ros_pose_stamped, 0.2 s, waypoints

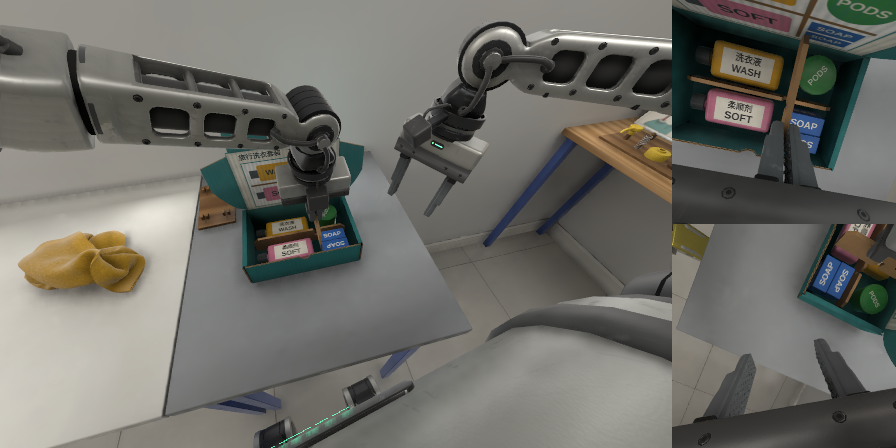R 339 -266 981, 0 21 -98, 87 49 10, 61. L 421 -115 921, 17 -2 -99, -15 -99 0, 4. Base. Head -23 50. Camera 111 -30 1275, 59 -25 -77, -38 -92 0
right_pose: {position: {x: 0.3391, y: -0.2662, z: 0.9809}, orientation: {x: -0.497, y: -0.862, z: -0.090, w: 0.053}}
right_gripper: {position: 0.0606}
left_pose: {position: {x: 0.4212, y: -0.1150, z: 0.9210}, orientation: {x: 0.993, y: -0.075, z: 0.086, w: 0.006}}
left_gripper: {position: 0.0037}
base: {forward: 0.0000, left: 0.0000, turn_left: 0.000}
head: {pan: -0.395, tilt: 0.880}

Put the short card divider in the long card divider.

right_pose: {position: {x: 0.3391, y: -0.2662, z: 0.9809}, orientation: {x: -0.497, y: -0.862, z: -0.090, w: 0.054}}
left_pose: {position: {x: 0.4213, y: -0.1147, z: 0.9167}, orientation: {x: 0.993, y: -0.075, z: 0.086, w: 0.006}}
left_gripper: {position: 0.0004}
